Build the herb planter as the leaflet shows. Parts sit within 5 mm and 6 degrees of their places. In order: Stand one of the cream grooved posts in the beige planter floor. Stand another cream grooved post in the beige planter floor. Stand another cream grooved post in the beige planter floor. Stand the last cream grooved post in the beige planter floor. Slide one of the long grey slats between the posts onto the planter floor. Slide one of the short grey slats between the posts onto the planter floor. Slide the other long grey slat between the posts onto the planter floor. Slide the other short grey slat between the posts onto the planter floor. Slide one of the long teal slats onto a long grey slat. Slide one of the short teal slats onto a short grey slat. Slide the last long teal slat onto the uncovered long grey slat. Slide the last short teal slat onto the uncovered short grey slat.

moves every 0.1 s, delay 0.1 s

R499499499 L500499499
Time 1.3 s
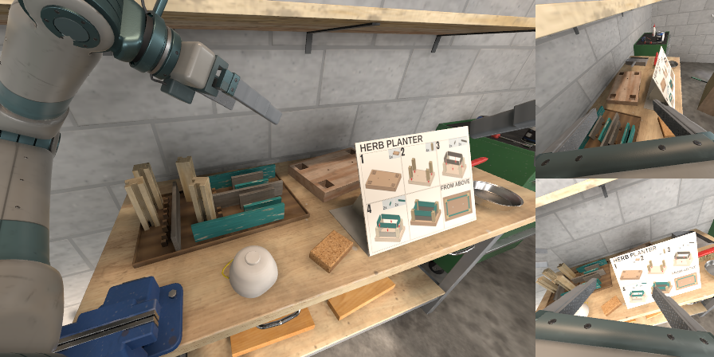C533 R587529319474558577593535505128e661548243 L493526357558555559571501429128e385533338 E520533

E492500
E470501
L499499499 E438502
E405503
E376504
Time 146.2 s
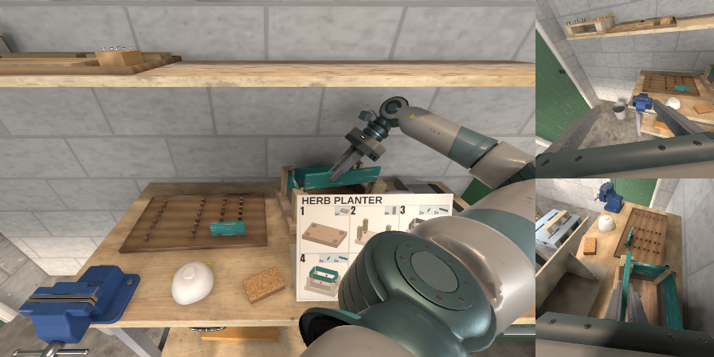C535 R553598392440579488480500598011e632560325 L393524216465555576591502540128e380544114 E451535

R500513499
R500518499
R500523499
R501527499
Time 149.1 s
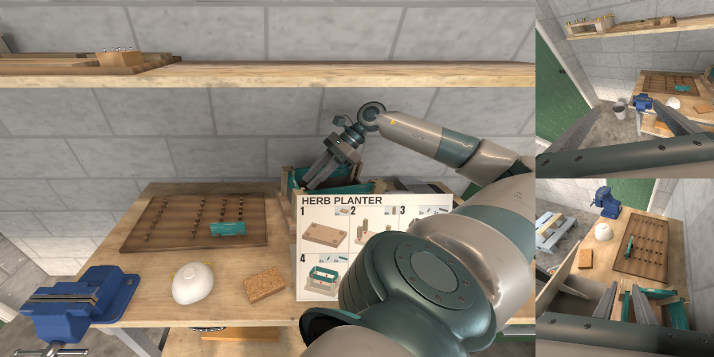C535 R527598383439579491484499599034e628558333 L393524216465555576591502540128e380544114 E451535

R437503487500503501500e476497534
R437508489500503501500
R437512491500503501500
R439516493
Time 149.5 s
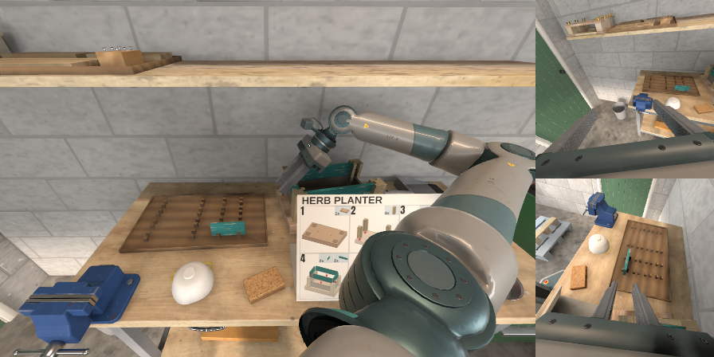C535 R505599379439579493488500599034e619556346 L393524216465555576591502540128e380544114 E451535

R440520493500503501500
R442525494
R443529495500503500500
R447533496500503500500
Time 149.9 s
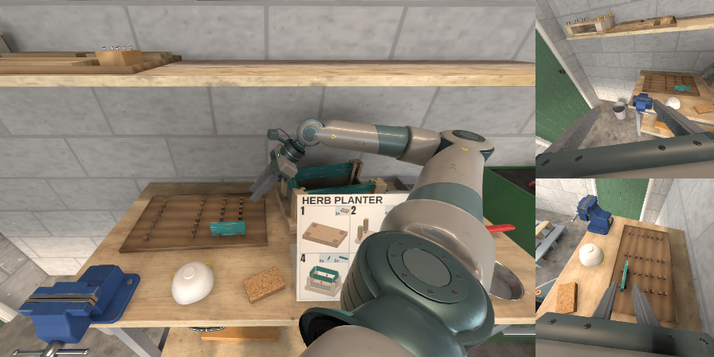C535 R483607377439579494491500600034e605556360 L393524216465555576591502540128e380544114 E451535

R450537496501503500500
R458539496501502501500
R469538496
R482533497
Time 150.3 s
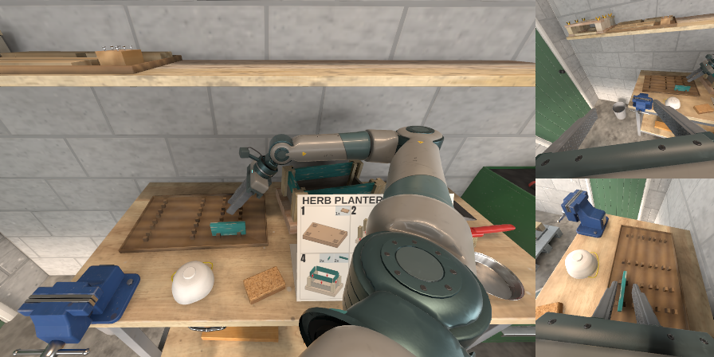C535 R466621375438579496493500600034e590559370 L393524216465555576591502540128e380544114 E451535

R493524498
R499514499
hold
R501502500
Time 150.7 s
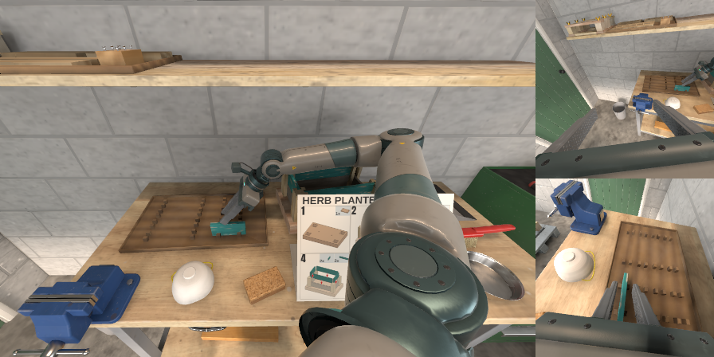C535 R462629375438578496494500600034e588561371 L393524215465555576591502540128e380544114 E451535

hold
hold
hold
R501505499e497497502
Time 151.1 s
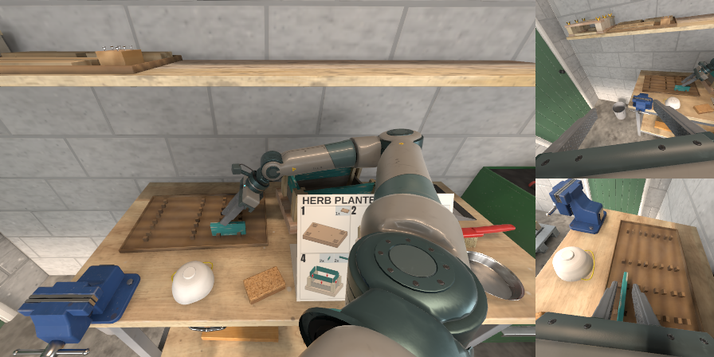C535 R462629375438578496494499600034e588561371 L393524216465555576591502540128e380544114 E451535

R501513500499501499500e495498503
R501522500e493503503
R501527500
R501524499
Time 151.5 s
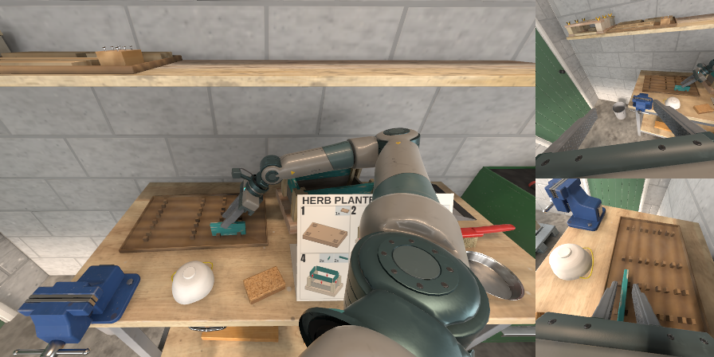C535 R462636375439579496494501600034e586562372 L393524216465555576591502540128e380544114 E451535

R501517500
R501509500
R501503499
hold
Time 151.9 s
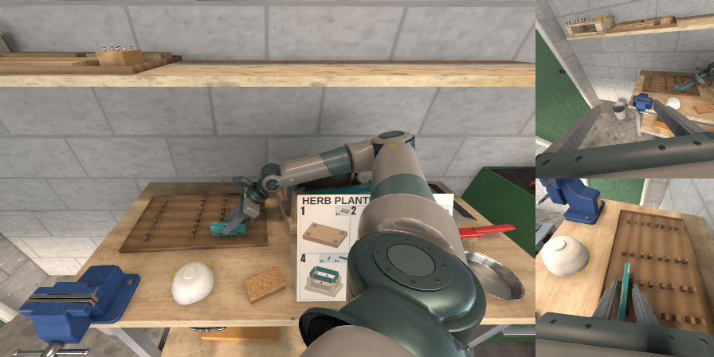C535 R463641375439579496495501600034e585563373 L393524216465555576591502540128e380544114 E451535

hold
hold
R500499500500500500466
hold
hold
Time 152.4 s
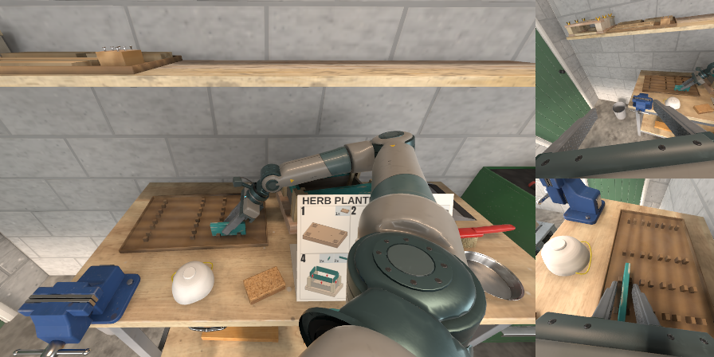C535 R463641375439579496495501600016e585563373 L393524216465555576591502540128e380544114 E451535

R501499499
R501498499
R501492499
R501483499
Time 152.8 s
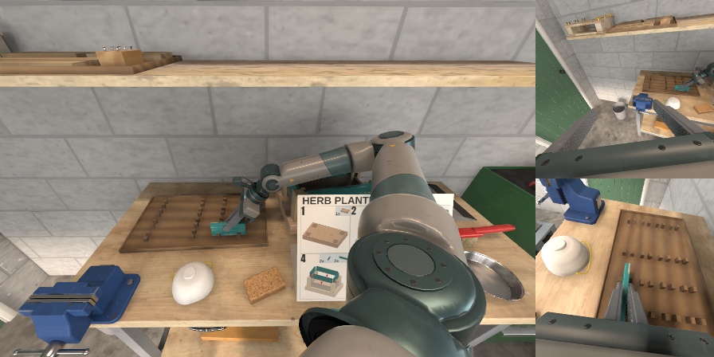C535 R463641375439579496495501600011e585563372 L393524216465555576591502540128e380544114 E451535

R502470498
R504459497
R511448494
R518443490
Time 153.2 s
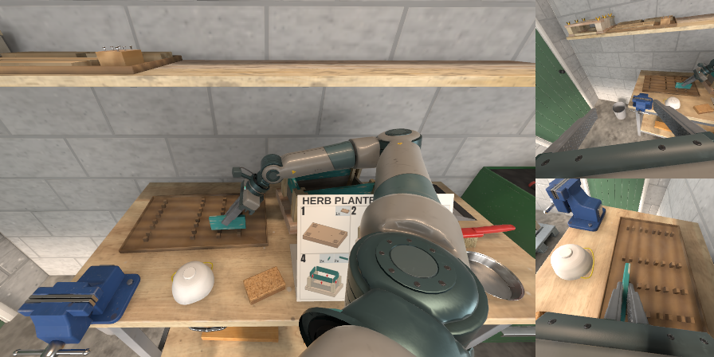C535 R464628374439579496495500600011e589560371 L393524216465555576591502540128e380544114 E451535

R527441488500501500500
R534443488500504500500
R541447491500509500500
R547452496500514500500
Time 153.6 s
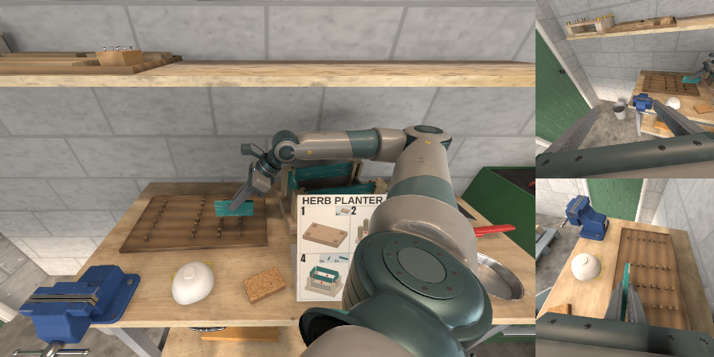C535 R475608371439579500500500600011e601556363 L393524216465555576591502540128e380544114 E451535

R553460502500519500500e545499463
R558468508500522500500e545504458
R562477514500523500500e545507452
R564484519500523500500e541509451
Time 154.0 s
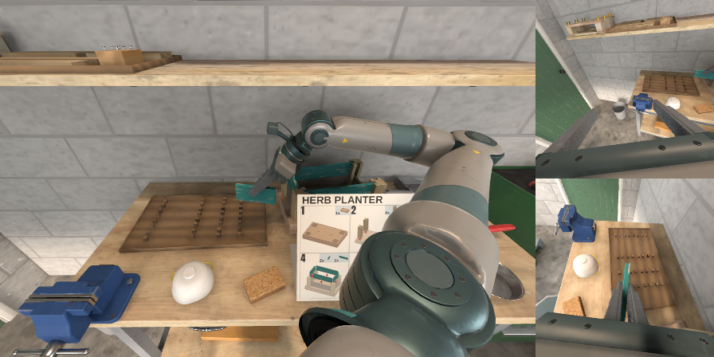C535 R494594373440579515524499597011e617556348 L393523216465555576592502540128e379543115 E451535

R565491524500523500500e538507450
R565496527500523500500e532508452
R565500529500523500500e528506453
R564502530500523500500e524506456
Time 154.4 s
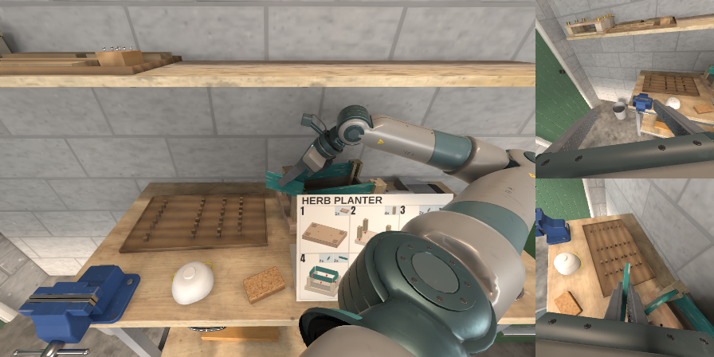C535 R517593382447579531550500587011e630559331 L393524216465555576591502540128e380544114 E451535

R564503531500523500500e519503460
R564504532500524499500e516502465
R564504533500524499500e513503470
R564504533501524499500e511502473 Le500500500
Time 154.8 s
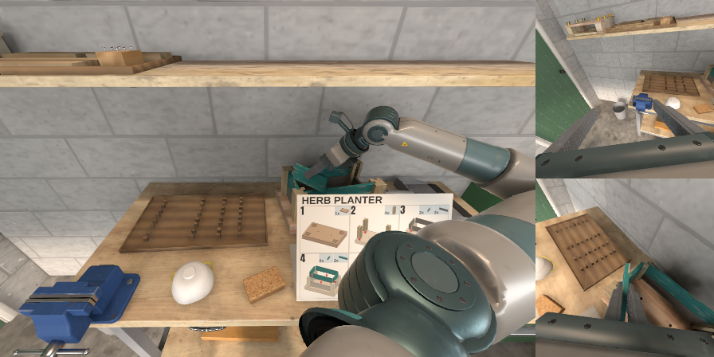C535 R540594394458579544573500569011e636560317 L393524216465555576591502540128e379544115 E451535

R564503532501523499500e508502477
R563501532501523500500e506500481
R564501531500523500500e504499486
R564499531500523500500e504498488
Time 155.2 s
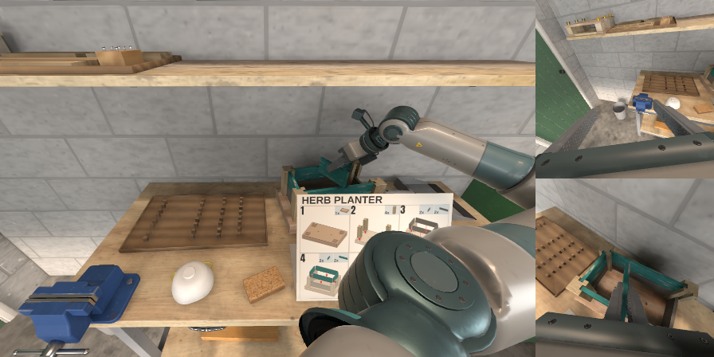C535 R562595406472579555589500546011e639561310 L393524216465555576591502540128e379544114 E451535

R565498531501522499500e503499491
R564497529501520499500e501498495
R561496527501515499500e501499496
R556494524500510500500e501498497
